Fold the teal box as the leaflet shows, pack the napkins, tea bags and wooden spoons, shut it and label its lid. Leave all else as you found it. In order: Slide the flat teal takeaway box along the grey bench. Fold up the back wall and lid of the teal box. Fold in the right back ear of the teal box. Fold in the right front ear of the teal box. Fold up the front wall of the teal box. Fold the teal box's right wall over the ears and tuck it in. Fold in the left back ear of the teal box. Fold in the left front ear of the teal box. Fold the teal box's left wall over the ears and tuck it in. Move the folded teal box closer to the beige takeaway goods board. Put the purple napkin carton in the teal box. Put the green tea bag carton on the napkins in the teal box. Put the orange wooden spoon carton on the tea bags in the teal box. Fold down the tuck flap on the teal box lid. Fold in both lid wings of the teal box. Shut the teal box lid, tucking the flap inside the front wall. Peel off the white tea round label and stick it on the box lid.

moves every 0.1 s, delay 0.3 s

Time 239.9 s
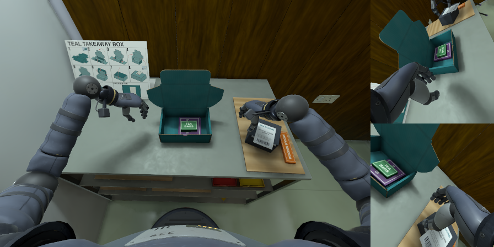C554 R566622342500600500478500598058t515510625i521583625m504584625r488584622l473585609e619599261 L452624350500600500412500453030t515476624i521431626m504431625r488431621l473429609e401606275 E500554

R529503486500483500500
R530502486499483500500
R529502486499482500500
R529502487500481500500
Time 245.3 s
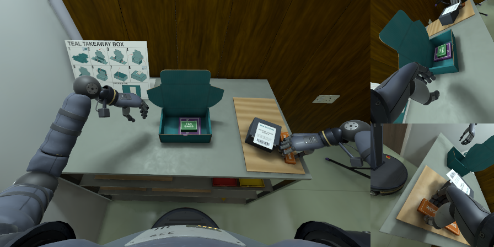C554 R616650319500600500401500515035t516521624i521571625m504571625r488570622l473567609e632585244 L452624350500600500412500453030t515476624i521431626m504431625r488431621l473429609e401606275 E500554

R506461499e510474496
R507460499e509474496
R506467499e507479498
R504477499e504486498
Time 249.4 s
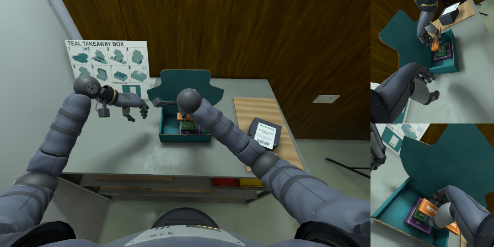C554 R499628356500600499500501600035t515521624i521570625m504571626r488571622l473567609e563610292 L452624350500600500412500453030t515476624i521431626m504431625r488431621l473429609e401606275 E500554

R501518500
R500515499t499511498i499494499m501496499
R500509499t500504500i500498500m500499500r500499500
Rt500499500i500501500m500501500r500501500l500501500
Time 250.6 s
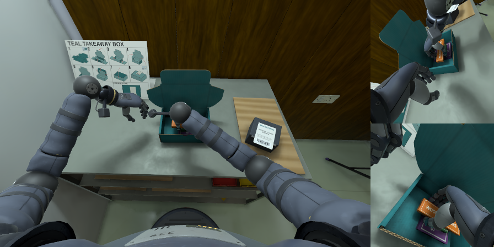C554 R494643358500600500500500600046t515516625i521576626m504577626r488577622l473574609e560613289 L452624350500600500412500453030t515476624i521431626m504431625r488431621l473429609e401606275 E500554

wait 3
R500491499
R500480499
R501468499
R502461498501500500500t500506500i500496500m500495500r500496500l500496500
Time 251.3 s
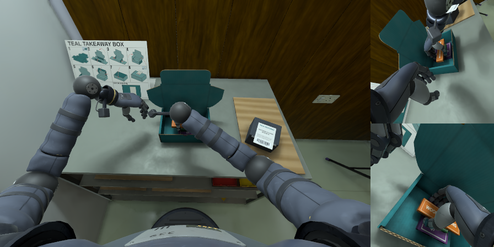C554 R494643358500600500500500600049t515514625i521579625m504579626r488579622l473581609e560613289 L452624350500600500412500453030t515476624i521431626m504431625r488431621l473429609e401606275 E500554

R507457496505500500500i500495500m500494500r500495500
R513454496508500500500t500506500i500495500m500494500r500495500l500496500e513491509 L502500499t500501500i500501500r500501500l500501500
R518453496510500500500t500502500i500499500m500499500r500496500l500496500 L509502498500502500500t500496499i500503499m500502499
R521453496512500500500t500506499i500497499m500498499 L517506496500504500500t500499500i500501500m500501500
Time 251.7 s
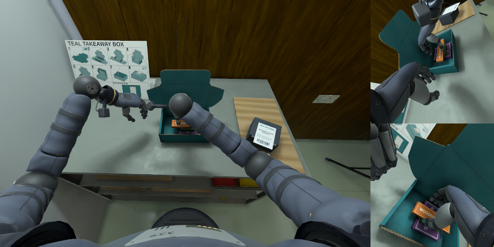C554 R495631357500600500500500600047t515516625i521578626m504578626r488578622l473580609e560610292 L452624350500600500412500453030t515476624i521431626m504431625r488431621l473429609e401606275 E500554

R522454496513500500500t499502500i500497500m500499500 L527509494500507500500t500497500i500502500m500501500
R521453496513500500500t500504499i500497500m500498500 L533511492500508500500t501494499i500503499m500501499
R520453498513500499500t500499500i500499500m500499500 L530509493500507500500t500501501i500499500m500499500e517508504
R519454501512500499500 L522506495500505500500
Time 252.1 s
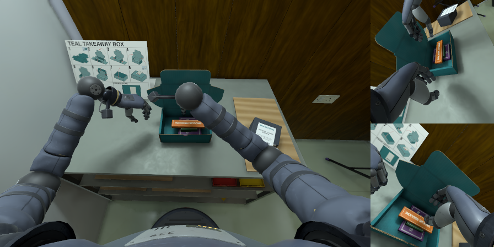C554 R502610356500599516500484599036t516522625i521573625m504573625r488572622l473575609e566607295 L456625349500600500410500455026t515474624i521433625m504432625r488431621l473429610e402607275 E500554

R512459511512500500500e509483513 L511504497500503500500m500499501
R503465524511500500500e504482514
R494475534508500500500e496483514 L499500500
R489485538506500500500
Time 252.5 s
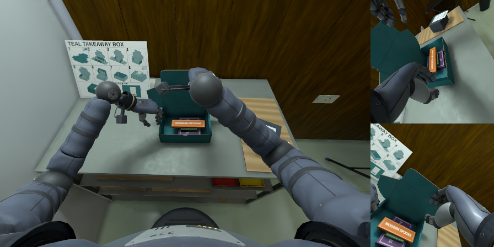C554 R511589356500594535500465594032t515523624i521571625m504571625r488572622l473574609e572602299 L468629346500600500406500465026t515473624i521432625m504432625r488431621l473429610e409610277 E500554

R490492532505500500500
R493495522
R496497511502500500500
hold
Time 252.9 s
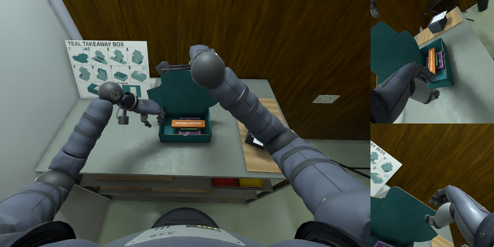C554 R510577370500588547500453588033t515523624i521571625m504571625r488572622l473574609e572595305 L469629346500600500406500466028t515474625i521432625m504431625r488431621l473429610e409610277 E500554

hold
hold
hold
hold
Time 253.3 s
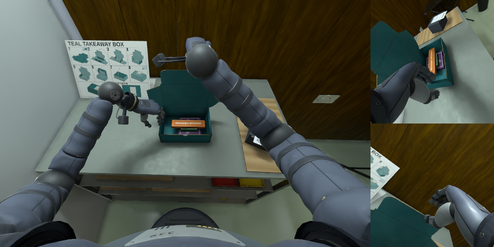C554 R508576376500587550500450587033t515523624i521571625m504571625r488572622l473574609e569593306 L469629346500600500406500466028t515474625i521432625m504431625r488431621l473429610e409610277 E500554

R500507500 L500505500
R500513500 L500511500
R501517500 L501514500
R501519500 L501514500
R501518500 L501513500
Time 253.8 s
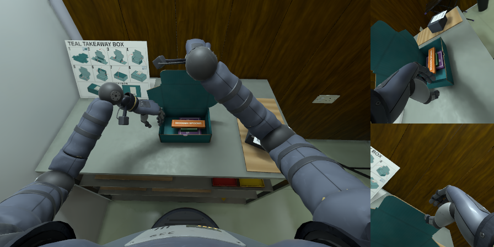C554 R508578376500587550500450587033t515523624i521571625m504571625r488572622l473574609e570594306 L469631346500600500406500466028t515474625i521432625m504431625r488431621l473429610e409611277 E500554

R501514500 L500512499
R500509500 L499513499
hold
Li500497502m500498501
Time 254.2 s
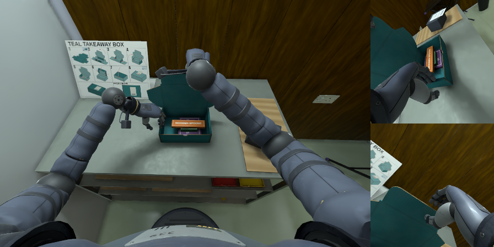C554 R508585376500586550500450586033t515523624i521571625m504571625r488572622l473574609e571598303 L469635347501600501406501466026t515475625i521433624m504433625r488431621l473429610e409612276 E500554

Rt500503500i500497500m500496500r500495500l500496500 Lm500497501
Rt500504500i500496500m500495500 Li500496502
Rt500504500m500495500r500494500l500496500 Li500495502m500496501
Rt500504500i500496500m500495500r500494500l500495500
Rt500504500i500496500m500495500r500494500 Li500494502
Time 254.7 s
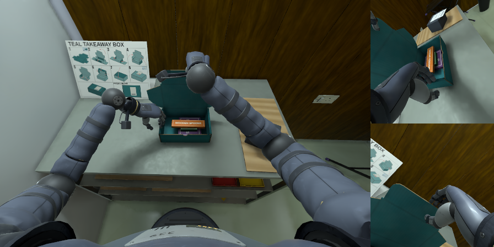C554 R508587376500587550500450587032t515523624i521570625m504570625r488571622l473573609e572599302 L470635347502600502406503466026t515475625i521434625m504433625r488431621l473429610e410612276 E500554

Rt500504500i500496500m500495500r500494500l500495500 Li500494502
Rt500504500i500496500m500495500r500494500l500495500 Li500493502m500496502
Rt499504500i500496500m500495500r500494500l500495500
Rt499504500i500496500m500495500r500494500l500495500 Li500493502
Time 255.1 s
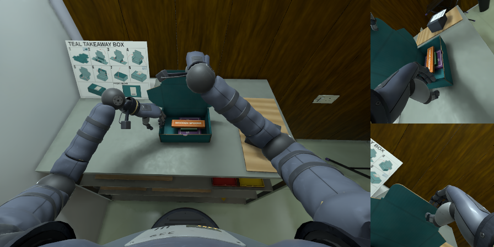C554 R508586376500587550500450587020t515529624i521565625m504563625r488563622l473567609e572599302 L470635347502600502406503466026t515475625i521434625m504432625r488431621l473429610e410612276 E500554

Rt500504500i500496500m500495500r500494499l500495500 Li500493502
R500502503t500504500i500496500m500495500r500495499l500495500 Li500492502
Rt500502500i500496500m500495500r500499499l500495500
Rt500499500i500496500l500495500
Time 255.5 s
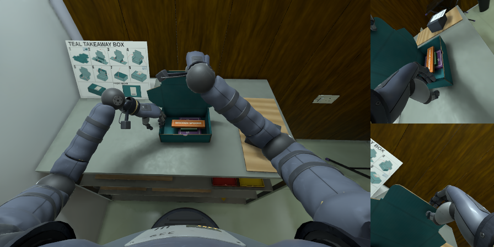C554 R508586376500586550500450586010t515533624i521560625m504557625r488556622l473561609e572599302 L470635347502600502406503466027t515475625i521433625m504432625r488431621l473429610e409612276 E500554

Ri500495500l500500499 Li500492501
Ri500495500m500499499 Li500491501
Rt501508498i500498499m500498499l500499500
Rt502518494i500494497m501495498r500499500l500500501
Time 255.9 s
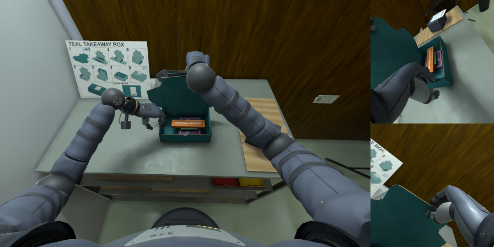C554 R508586376500586550500450586004t515534625i521555625m504552626r487554622l472556610e572599303 L469635347502600502406503466027t515475625i521433625m504431625r488431621l473429610e409612276 E500554

Rt503527489i499490494m501492496r501497499l500499500
Rt503528488i499488494m501491495r501496498l501497499 Li500491502
Rt503526489
hold
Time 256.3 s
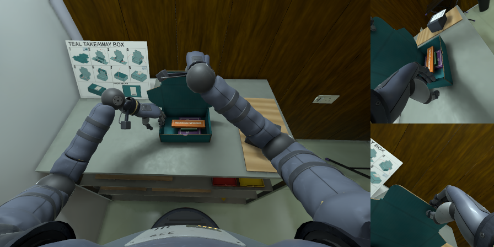C554 R508587376500587550500450587001t515536624i521552625m504551626r487554621l472557610e572599302 L469635347502600502406503466028t515475625i521433625m504431625r488431621l473429610e409612276 E500554

Li500490502
R500501503500501501500
hold
Lm500498502
hold
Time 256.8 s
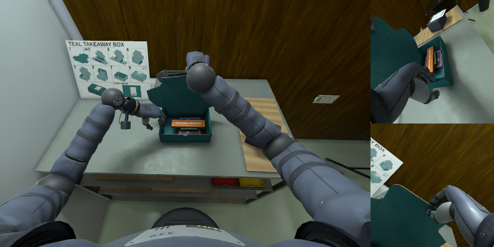C554 R508587376500587550499450587000t515538624i521551624m505551625r488553621l473556609e572599302 L469635347502600502406503466028t515475625i521433625m504431625r488431621l473429610e409612276 E500554

Li501490502
hold
R500501501 Li501489502
R500503496504500500500
R500505492508501500500i499490496l501497499e509508492 Li500489502
R500511491512501501500 Lm500497501
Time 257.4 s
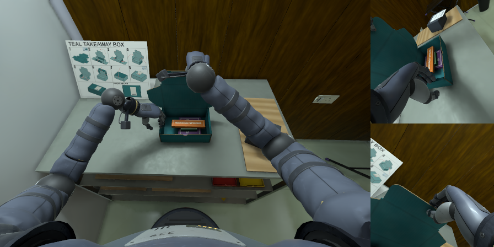C554 R508587376500587550500450587000t515537624i521551624m505551625r488553621l473556609e572599302 L469635347502600502406503466027t515475625i521432625m504432626r488431621l473429610e409612276 E500554

R500517494516501501500
R500527499517500500500
R500536503517500500500t503526488i498489494r500497499l500498499
R500540507517501500500e510518476
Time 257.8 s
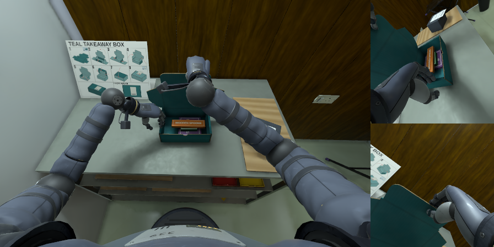C554 R508587373500578563500437578000t515538624i522552625m505551625r488554621l473557609e575602300 L469635347502600502406503466028t515475625i521432625m504431626r488431621l473429610e409612276 E500554

R500536508518501501500e506514480
R500529507518500501500 Li501490502
R500525506517500500500
R500523506517500500500
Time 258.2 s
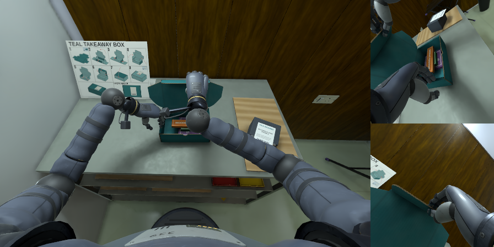C554 R508596373501557582500418557000t515540623i521553624m505553626r488553621l473555609e580609290 L469635347502600502406503466028t515475625i521432625m504431626r488431621l473429610e409612276 E500554

R500523506516500500500 Lm500498500
R500520506512500500500
R500516505507500500500 Lm500499500
R500513504503499501500
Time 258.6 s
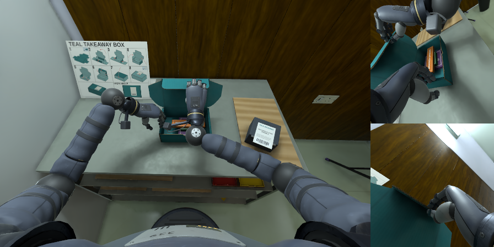C554 R508603375501531595500405531000t515539623i521553624m505554626r488553621l473555609e580613285 L469635347502600502406503466028t515475625i521431626m504431626r488431621l473429610e410612276 E500554

Li501490501
hold
Ri499488496r500499500
Rt502520492i499491497m500490496
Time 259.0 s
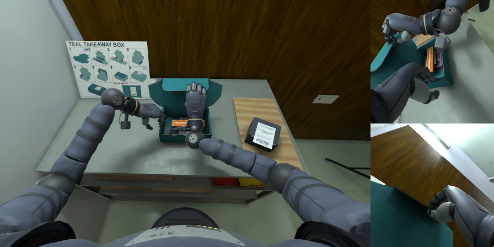C554 R508605375501518598500402518000t515539623i521553624m505555626r488553621l473555609e578614285 L469635347502600502406503466028t515475625i521432626m504431625r488431621l473429610e409612276 E500554

Rt501507498i500497499m500497499r500499500 Li501490502
R500508504497500500500t500499500i500500499m500501500r500501500l500501500
Rt500498500i500502500m500502500r500502500l500502500 Lm500500501
R500506503t500497500i500503500m500503500r500503499l500504500
Rt500496500i500503500m501504500r500504500l500505500
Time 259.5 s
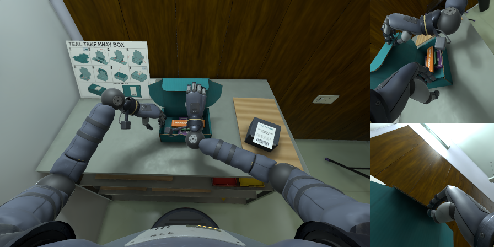C554 R508605375500518598500402518001t515539624i520554625m504555626r487553621l473555609e578614285 L469635347502600502406503466028t515475625i521432625m504431625r488431621l473429610e410612276 E500554

Rt500488500i500512499m501510498r500514500l500509501
Rt500486500i500518499m500518499r500511500l499514501 Lm499499500
Ri501518499m499516498r500512500l499513500
Ri501513499m499511498r500507500
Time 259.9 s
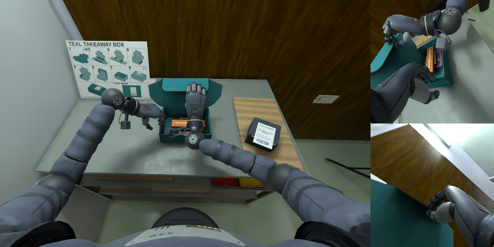C554 R508606375501520598500402520008t515535624i521559625m504559626r487557621l473559609e578614284 L469635347502600502406503466028t515475625i521432625m504432625r488431621l473429610e409612276 E500554

R500502503499500500500i500500501m499500500r501504500 Li501490503
R500497499496500500500i500494501m500496501l500501500
R500492494493500500500m500495501
R501488491491500500500i500496500m500496500r500498500 Lm501500500
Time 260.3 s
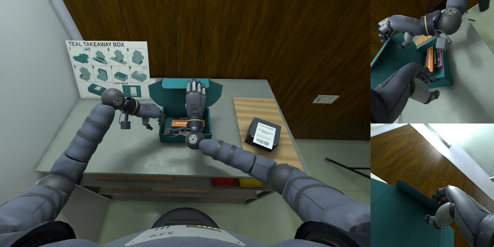C554 R508607375501520598500402520041t515522624i521579624m504577624r487574622l472574609e578614284 L469635347502600502406503466028t515475625i521432625m503432625r488431621l473429610e410612276 E500554

R501485489490500501500i500497500m500496500e508500497
R500483487489500501500m500498500r500498500e506499499 Li500488502
R500481486489500500500
R500479485488500500500m500501500
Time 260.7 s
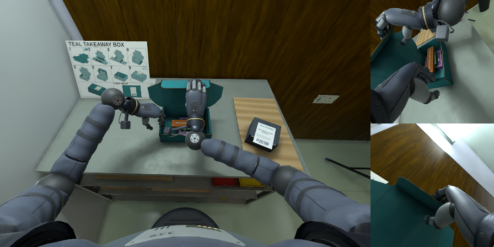C554 R508603372501529596500404529037t515521624i521573625m504574625r488575622l472575609e580615282 L469635347502600502406503466028t515475625i521433626m504431625r488431621l473429610e409612276 E500554

R502478485488499500500i500501500 Li500488501
R510484487487497503500
R520491489486494506500 L500512500t500503500i501485501m500498500r500497500l500497500
R527498492487492509500e535489492 L500504500t500506500i501481501m500494500r500494500l500494500
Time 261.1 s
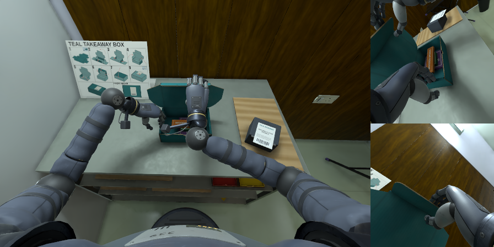C554 R508595364500545589501411545035t515521624i521572625m504572625r488573621l472575609e582615282 L469635347502600502406503466028t515475625i521433626m504431625r488431621l473429610e409612276 E500554

R530502495487491510500e542485489 L500493500i501480500
R531503495487491511500e544482486 L498482501498498500500i500494499
R530502493488491511500e544478483 L495475501496494498500i499508499
R530502492488491510500 L490479500494490496500i499511500
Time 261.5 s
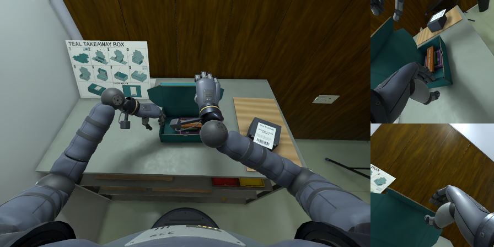C554 R515590358489561579503421562036t515521624i521573625m504572625r488573621l472575609e591612280 L469635346502600501406502466036t515477625i521423627m504430625r488429621l473426610e410612276 E500554

R530503493488491510500 L487487501492487494500i500508500
R530504494487491510500 L486492502491485493500
R529504495487491511500 L486493502491485492500
R528504497488492512500 L486493501491485492500
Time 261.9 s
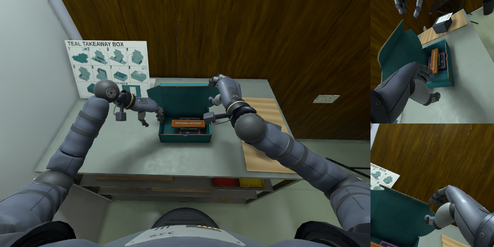C554 R528592354469571563505435576036t515521624i521573625m504572625r488573621l472575609e611602272 L467626346505600495409502458042t515481625i521422626m504426625r488426621l473424610e408610277 E500554

R527505499488494513500t500498500i500502500m500502500r500502500l500502500 L486492501491485493500
R522507505489497514500 L486492501491486493500
R516509512491501515500i500501500 L486493501491486493500
R510511517492504516500 L486493502491486493500
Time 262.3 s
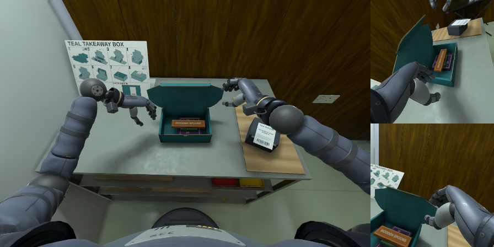C554 R540593351449574544503451587036t515521624i521573625m504572625r488573621l472575609e627587262 L461622346519597484422505438040t515481625i521425626m504426625r488426621l473424610e406610274 E500554

R507511519493505516500 L486492502492485492500
R506511519493505516500 L488492504493485491500
R506511518493506516500 L492493506494486491500e505506494
R506511519493506516500 L495494510496486490500
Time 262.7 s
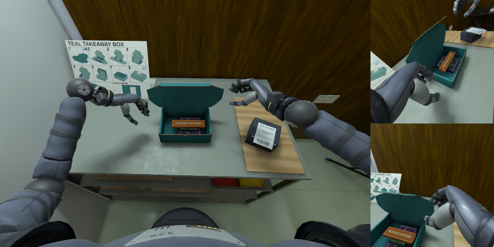C554 R547597355433566533513466593039t515520624i521574625m504574625r488575622l472577609e631582258 L456619347534591477438503422040t515481625i521425626m504426625r488426621l473424610e404611272 E500554

R506512519493506516500 L497494513498485489500
R505511519493506515500e492510507 L498495514499485488500
R505510517493505514500 L500495513499486488500
R504508514495504512500 L500495513499486488500
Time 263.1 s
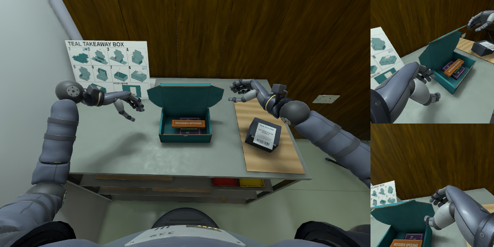C554 R549601364421551533527481594039t515520624i521574625m504574625r488575622l472577609e628587260 L453615350552583479457503410040t515481625i521425626m504426625r488426621l473424610e406613269 E500554

R503506510497503508500 L500496514499486488500
R501503504498502504500 L500496513499486489500
L500496513499486489500
R500500500 L500495513499485488500
